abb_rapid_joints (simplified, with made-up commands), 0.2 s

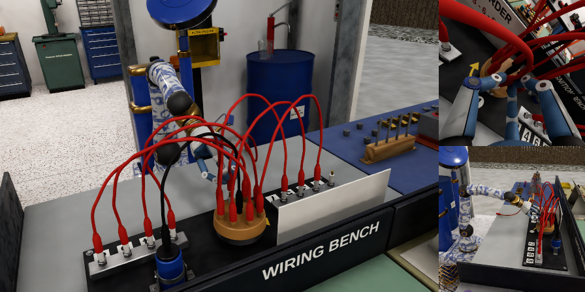R joints -5 0 -10 99 29 28 46, 628 7 157, 83 15 -53, 27 -95 14, 9, tips 0 -18 146, 4 7 142, -9 6 144. Torso joints 267. Base. Camera 1258 -283 592, -82 36 -45, 42 91 -4
MoveAbsJ [-4.9,-0.2,-10.0,98.8,29.2,27.7,45.7], v10, fine, tool0;
g_MoveTo 8.8;
Set_thumb [0.0,-18.5,145.9];
Set_index [4.3,6.9,142.5];
Set_middle [-9.0,5.7,144.2];
Set_torso [266.7];
Set_base [0.0,0.0,0.0];

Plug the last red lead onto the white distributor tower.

MoveAbsJ [-4.9,0.2,-10.0,98.8,27.9,28.3,44.7], v40, fine, tool0;
g_MoveTo 8.0;
Set_thumb [1.0,9.5,127.9];
Set_index [-4.0,-13.2,130.3];
Set_middle [-7.0,-10.2,138.7];
